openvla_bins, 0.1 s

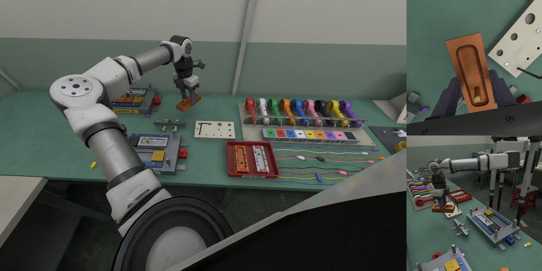R -70 -172 697, 4 63 78, 76 49 -44, 46. Base. Head -22 52. Camera 585, 0 -61 -79

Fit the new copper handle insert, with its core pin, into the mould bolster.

115 141 118 127 106 98 83 128 128 128 128 128
